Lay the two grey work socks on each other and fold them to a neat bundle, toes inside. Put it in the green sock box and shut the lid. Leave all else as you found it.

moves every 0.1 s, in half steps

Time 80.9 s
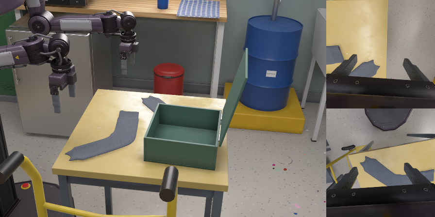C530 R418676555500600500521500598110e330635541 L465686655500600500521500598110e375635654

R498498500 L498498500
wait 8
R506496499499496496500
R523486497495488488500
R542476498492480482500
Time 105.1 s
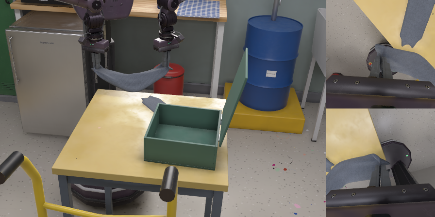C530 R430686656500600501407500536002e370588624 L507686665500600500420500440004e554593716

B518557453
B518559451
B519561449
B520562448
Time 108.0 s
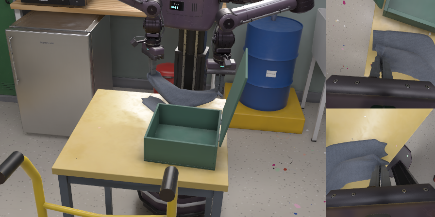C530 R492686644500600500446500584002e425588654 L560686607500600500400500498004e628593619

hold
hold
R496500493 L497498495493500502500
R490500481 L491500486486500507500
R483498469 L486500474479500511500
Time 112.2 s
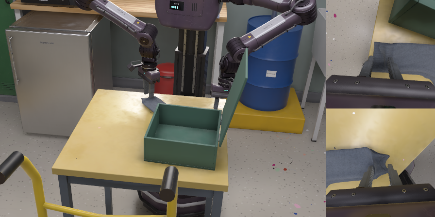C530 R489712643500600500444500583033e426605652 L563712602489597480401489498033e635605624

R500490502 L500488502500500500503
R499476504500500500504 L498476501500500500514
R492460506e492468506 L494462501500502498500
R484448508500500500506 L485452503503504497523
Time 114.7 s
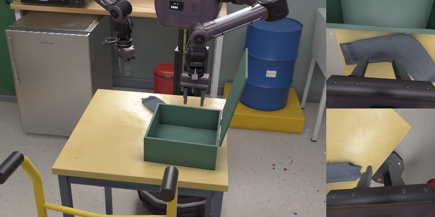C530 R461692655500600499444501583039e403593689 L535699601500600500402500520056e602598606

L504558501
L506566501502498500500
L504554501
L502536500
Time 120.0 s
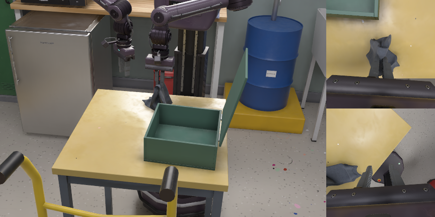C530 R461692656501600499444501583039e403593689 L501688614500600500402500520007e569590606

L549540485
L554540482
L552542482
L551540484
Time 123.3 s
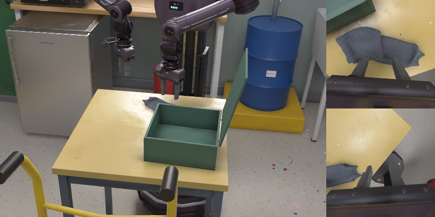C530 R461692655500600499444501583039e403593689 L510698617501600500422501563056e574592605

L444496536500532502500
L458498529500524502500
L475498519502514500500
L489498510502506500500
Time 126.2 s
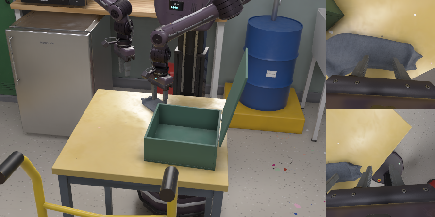C530 R461692655500600499444501583039e403593689 L501709622500600500433500574056e561598608

hold
hold
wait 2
L504500501
L506500499
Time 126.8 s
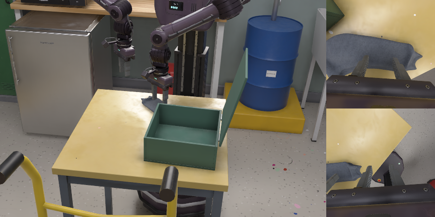C530 R461692655501600499444501583039e403593689 L501709622500600500433500574056e561598608

hold
hold
L501498502
hold
L500504502
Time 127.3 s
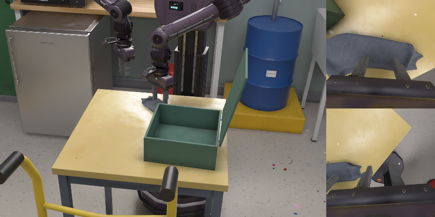C530 R461692656501600499444501583039e403593689 L501709622500600500433500574056e561598607

L498514500500500502500
L498524500
L500528500
L501526502
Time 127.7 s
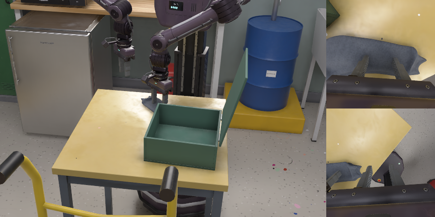C530 R461692655501600499444501583039e403593689 L501714622500600500433500574056e560601608

L502518500
L503510503
L503504503
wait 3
L502504500
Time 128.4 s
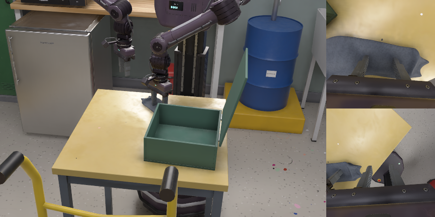C530 R461692656501600499444501583039e403593689 L501716622500600500433500574056e559603608

L502506500
hold
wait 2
L507506498500500500490
L510506494500500500490
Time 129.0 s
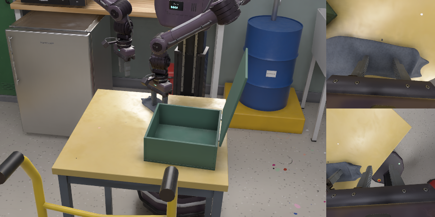C530 R461692656501600499444501583039e403593689 L501716622500600500433500574056e559603608

L513506491500500500490
L514506491
L512506493500500500490
L513506491500500500490
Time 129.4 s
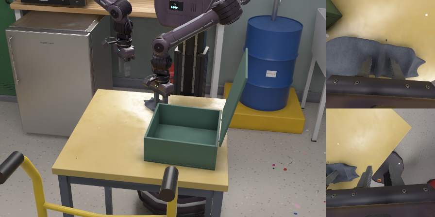C530 R461692656501600499444501583039e403593689 L502716620500600500433500574039e561602607

L512506493500500500490
L514506491500498500490
L512506493500500500490
L512506493500500500490
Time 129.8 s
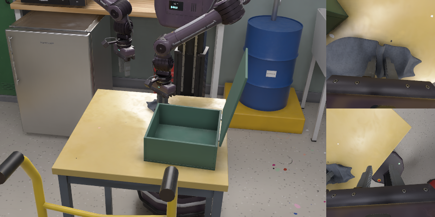C530 R461692656501600499444501583039e403593689 L504716618500600500433500574017e563602607

L509506496500500500492
L509506498500500500492
L508506500500500500495
hold
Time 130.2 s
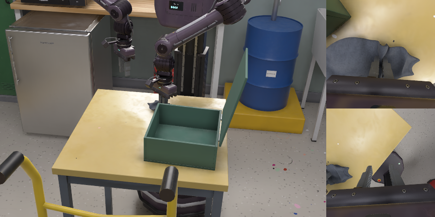C530 R461692656501600499444501583039e403593689 L505716617499600500433500574007e564602607

L506506499
hold
hold
L508494500
L511480498
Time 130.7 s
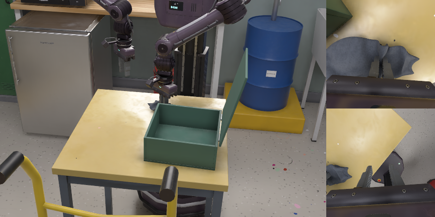C530 R461692655501600499444501583039e403593689 L506715617500600500433500574007e564601606

L509460496
L512442493500498498500
L517434490
L520432484
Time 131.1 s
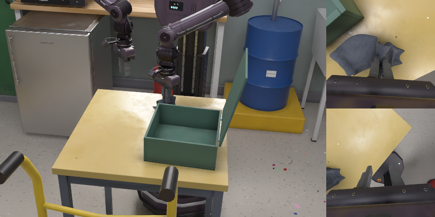C530 R461692655501600499444501583039e403593689 L508704615501600500432501574007e569594606

L528434476
L537440468e543454502
L543448459
L547460458
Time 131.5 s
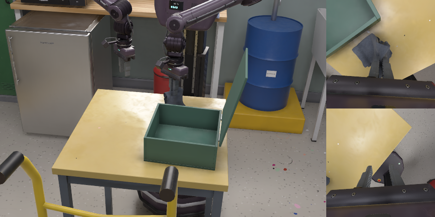C530 R461692655501600499444501583039e403593689 L516690606500600500432500574007e579584606

L541476465
L531488475
L518496486500500500500
hold
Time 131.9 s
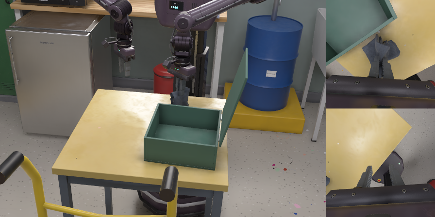C530 R461692655500600499444501583039e403593689 L522688601500600500432500574007e586582607

hold
hold
hold
hold
L510500492
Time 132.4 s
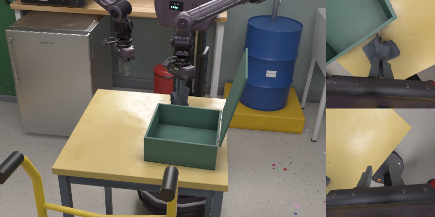C530 R461692655501600499444501583039e403593689 L521688601500600500432500574007e586582607

L518502486
L513512491
L501524502
L486532517
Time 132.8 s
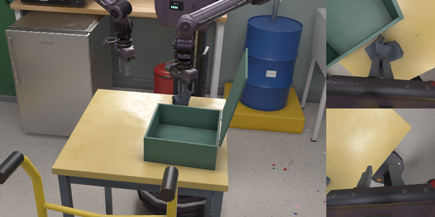C530 R461692655500600499444501583039e403593689 L523690599500600500432500574007e587584606

L473538528
L465540535
L464538539
L466538537500500502500
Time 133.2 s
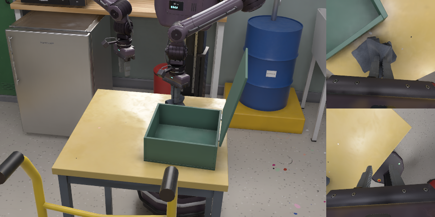C530 R461692655501600499444501583039e403593689 L516700606501600500432500574007e578590605

L469536536
L471534534
L472532532500500500506
L475526529e459518507
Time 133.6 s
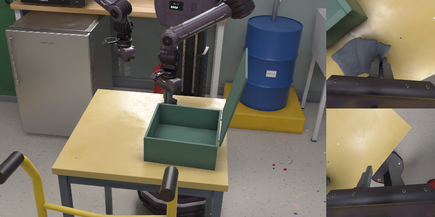C530 R461692655500600499444501583039e403593689 L509708614500600500433500574007e569597605

L478520523500500500520
L485512521
L488504518500500502520
L490498514
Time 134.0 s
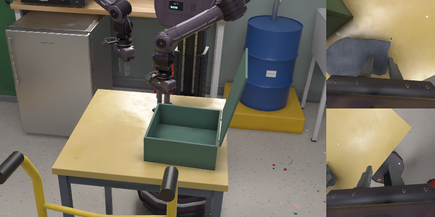C530 R461692656501600499444501583039e403593689 L504711618500600500433500574040e564599607

L492498515500500500508
L490498514
L491498512
L493498511
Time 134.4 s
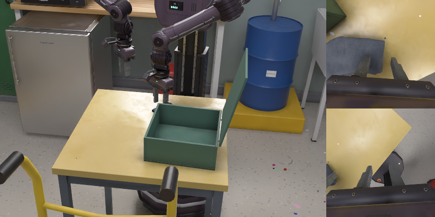C530 R461692656501600499444501583039e403593689 L502711621500600500433500574048e561599607

L496498507
L499498504
L501498502
hold
hold
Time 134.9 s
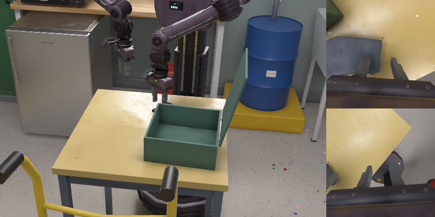C530 R461692655501600499444501583039e403593689 L501711622500600500433500574048e561599608

L503488503500500502503
L504474501500502502506
L507462498500510500500
L514456495500518500509
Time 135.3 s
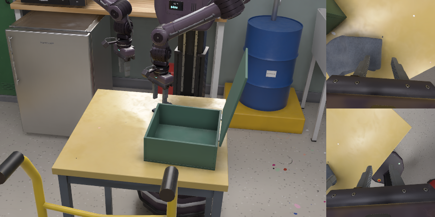C530 R461692655501600499444501583039e403593689 L501706621500600500435500576054e562596607

L520458493500532500500
L528466488500544500503
L532474485500550500500
L533478483500554500500
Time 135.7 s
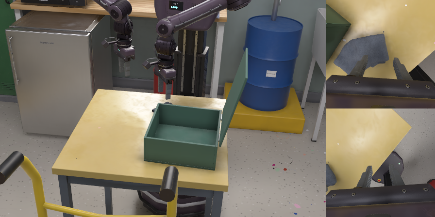C530 R461692656501600499444501583039e403593689 L506699619500600500457500590060e568588607

L533480483500556500500
L533482483500554500500e517466506
L533486483500554500500
L534490486500554500500
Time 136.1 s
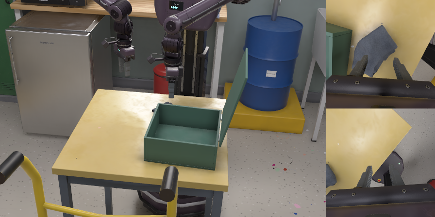C530 R461692655501600499444501583039e403593689 L513694615500600500503500600060e573580608

L532492485500552500500
L528494486500546500500
L523496491500534500500
L515498496500522500500
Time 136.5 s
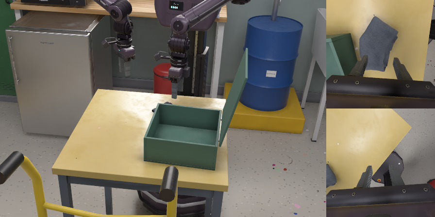C530 R461692655501600499444501583039e403593689 L519693612500600500534500594060e577576609

L509498498500512500500
hold
hold
L500522498500494500497
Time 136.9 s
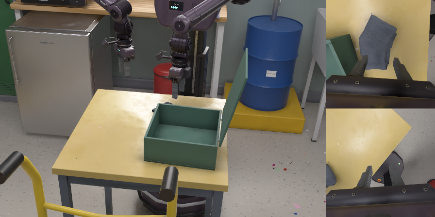C530 R461692656501600499444501583039e403593689 L520693611500600500541500591060e578576609

L499546494500488500500
L500568492500484500500e485562484
L498580491500480502500e494576482
L501568494500486502500e493568488
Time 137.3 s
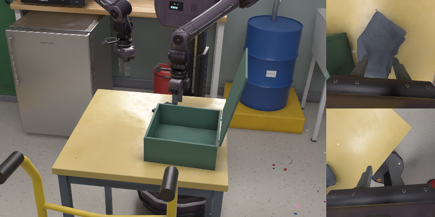C530 R461692655501600499444501583039e403593689 L519707609500600501530499595057e575588606

L502546499498494500500e496550493
L501528502e499538496
L501518502e505528497
L502508500
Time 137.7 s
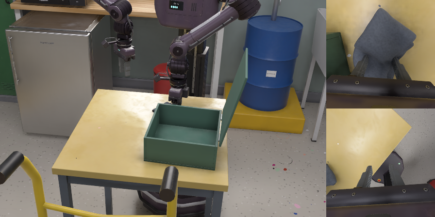C530 R461692656501600499444501583039e403593689 L519715609500600500528500596057e575597605

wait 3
L504504501
hold
hold
L501504502
hold
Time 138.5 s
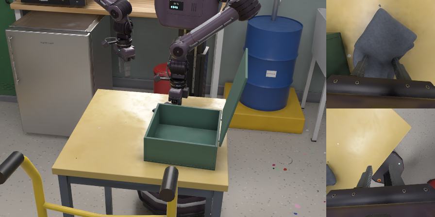C530 R461692656500600499444501583039e403593689 L519715609500600500528500596057e575597604

hold
L503504503500500502490
L503504503500500502490e511518498
L503504505500500500490e509520498
L505504505500500500490e506520499
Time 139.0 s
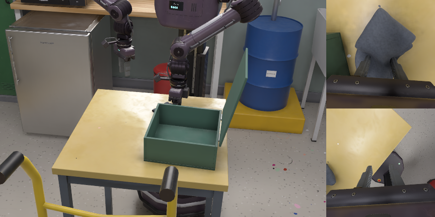C530 R461692656501600499444501583039e403593689 L519715609500600500528500596048e577599604

L505506505500500500490e504510499
L505504505500500500490e496506501
L505504505500500498490
L505506505500500498490
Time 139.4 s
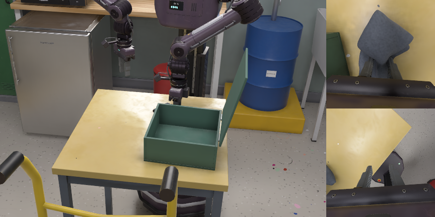C530 R461692656501600499444501583039e403593689 L519715609500600500527500596030e578600604

L505504505500500500490
L505504505500500500490
L505506505500500500490
L505506505500500500490
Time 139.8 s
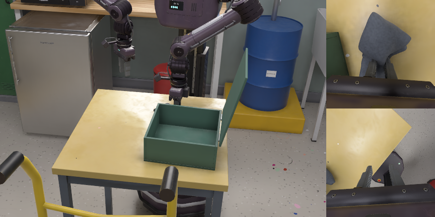C530 R461692656500600499444501583039e403593689 L519715610500600500527501596017e578600604

L505506505500500500492
L505506505500500500492
L505506505502500499493
L505506503502500499493
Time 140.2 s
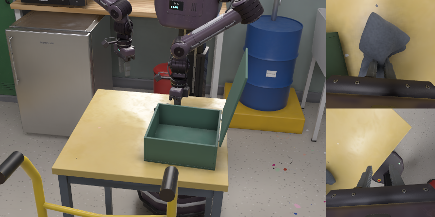C530 R461692656501600499444501583039e403593689 L519715610500600500527500596014e578600604

L503506503500500500493
hold
hold
L505496505
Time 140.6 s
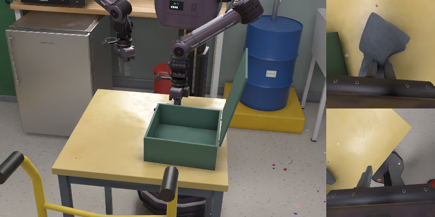C530 R461692656500600499444501583039e403593689 L519715610499600500527501596013e578600604

L506482508500502498500
L506464508
L506442510
L504422507
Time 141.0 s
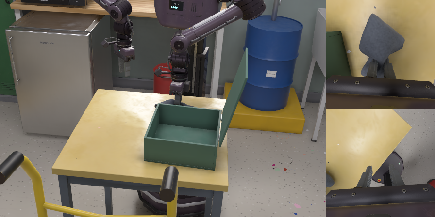C530 R461692655501600499444501583039e403593689 L520707612500600500528500596013e580595604

L503412505
L503408505502500499500
L503410503
L503428503
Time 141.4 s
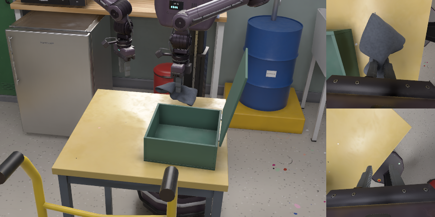C530 R461692656501600499444501583039e403593689 L520687612500600500528499596013e586583606

L501450502
L502474500
hold
hold
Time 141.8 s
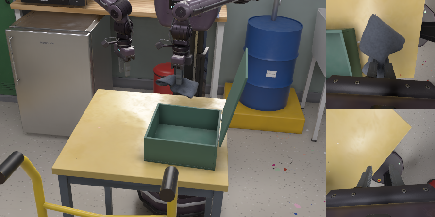C530 R461692656501600499444501583039e403593689 L521681612501600501528499596013e587580607

hold
hold
hold
hold
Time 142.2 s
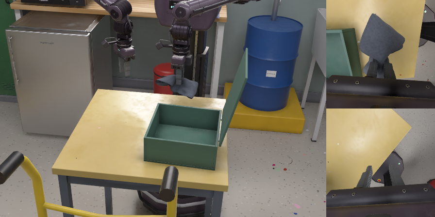C530 R461692655501600499444501583039e403593689 L521681612501600501528499596013e587580607

hold
hold
hold
L504498484
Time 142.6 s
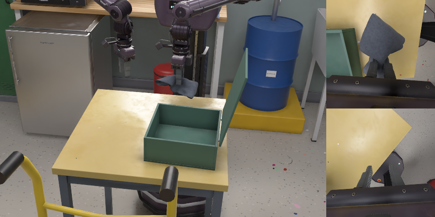C530 R461692655501600499444501583039e403593689 L521681612501600501528499596013e587580607

L507498463500496502500
L512498435500494502500
L515498413498494500500e504496501
L516496399498492500500e498496501
